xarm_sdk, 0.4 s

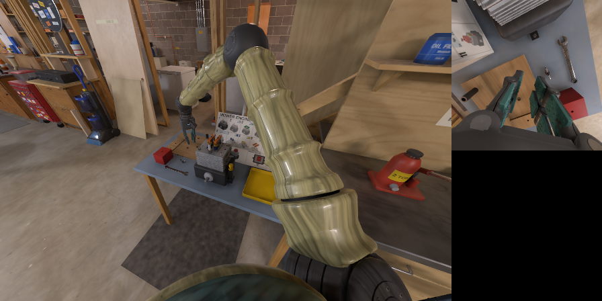R 903 -275 162, 1 0 -100, 9 100 0, 24. Base. Head -32 38. Camera 123 -46 683, 67 -42 -62, -53 -85 0
arm.set_servo_cartesian([902.8, -274.8, 161.7, -179.9, 0.7, 174.8])
arm.set_gripper_position(185)
base.move(0.0, 0.0, 0.0)
head.move(-32.1, 38.0)

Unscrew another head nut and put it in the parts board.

arm.set_servo_cartesian([818.3, -276.0, 232.8, -179.9, 0.2, 149.0])
head.move(-31.9, 37.9)
